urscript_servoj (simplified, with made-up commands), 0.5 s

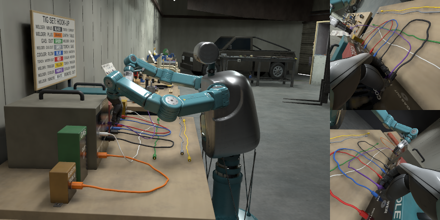R joints 107 31 -66 65 109 -89 -53, 611 -155 1003, 6 0 -100, 0 100 0, 9, tips 15 33 124, 24 57 125, 7 57 125. L joints 95 43 -54 70 94 -99 -72, 610 305 938, 18 19 -97, 8 97 21, 6, tips 16 -36 124, 24 -56 125, 6 -58 124. Torso joints 171. Base. Camera 319 1782 1324, 3 -98 -21, -100 -4 3
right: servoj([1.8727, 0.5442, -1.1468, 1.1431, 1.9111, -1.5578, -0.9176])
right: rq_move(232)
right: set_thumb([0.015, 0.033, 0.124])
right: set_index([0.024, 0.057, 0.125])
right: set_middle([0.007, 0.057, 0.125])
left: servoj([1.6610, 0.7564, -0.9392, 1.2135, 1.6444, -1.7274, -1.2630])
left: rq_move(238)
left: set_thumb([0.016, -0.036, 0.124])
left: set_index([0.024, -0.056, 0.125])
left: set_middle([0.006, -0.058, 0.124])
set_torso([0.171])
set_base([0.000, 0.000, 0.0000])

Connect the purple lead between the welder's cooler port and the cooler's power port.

right: servoj([1.8724, 0.5391, -1.1480, 1.1319, 1.9103, -1.5591, -0.9236])
right: rq_move(255)
right: set_thumb([0.017, 0.052, 0.117])
right: set_index([0.022, 0.048, 0.122])
right: set_middle([0.006, 0.048, 0.121])
left: servoj([1.6866, 0.7182, -0.9466, 1.1254, 1.6277, -1.7379, -1.3093])
left: rq_move(255)
left: set_thumb([0.018, -0.060, 0.113])
left: set_index([0.021, -0.044, 0.120])
left: set_middle([0.006, -0.048, 0.120])
set_base([0.000, 0.000, -0.0001])
